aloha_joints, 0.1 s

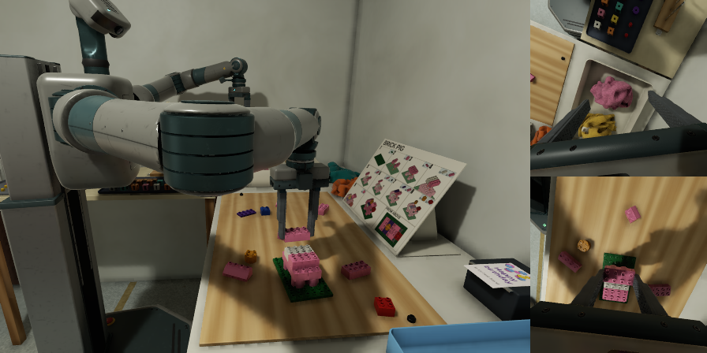R joints 89 62 -90 117 -91 89 -32, 525 -345 106, 0 0 -100, 100 -6 0, 62. L joints 122 67 -104 99 -76 103 -128, 539 479 291, 0 0 -100, -35 94 0, 128. Torso joints 637. Base. Camera 279 -931 429, 26 92 -28, 96 -27 2
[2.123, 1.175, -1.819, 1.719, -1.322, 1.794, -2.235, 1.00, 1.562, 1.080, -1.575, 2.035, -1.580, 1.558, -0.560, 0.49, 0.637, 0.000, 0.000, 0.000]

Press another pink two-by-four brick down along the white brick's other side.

[2.123, 1.175, -1.819, 1.720, -1.322, 1.795, -2.235, 1.00, 1.554, 1.080, -1.579, 2.038, -1.589, 1.551, -0.556, 0.39, 0.637, 0.000, 0.000, 0.000]
